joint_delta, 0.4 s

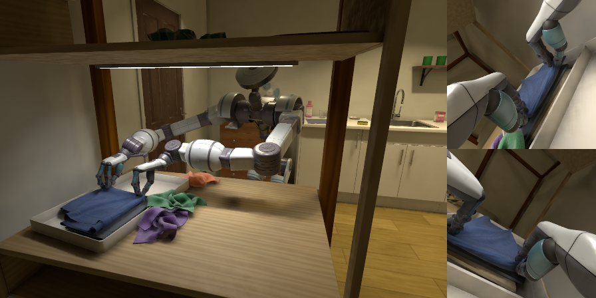R joints 74 62 -44 99 38 -33 37, 878 -396 904, 49 10 -87, 86 11 50, 0, tips 17 41 153, 30 61 154, 3 62 155. L joints 106 9 -87 91 12 -75 66, 842 -217 898, 48 10 -87, -84 35 -43, 0, tips 21 -42 153, 31 -58 153, 7 -56 152. Torso joints 378. Base. Camera 1504 642 1383, -81 -52 -27, -53 84 0

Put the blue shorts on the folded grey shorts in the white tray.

R503491494490500489495500t507534487i498479489m504488494 L497501496490509517503500t504468487i497519491m500506497 B500500500
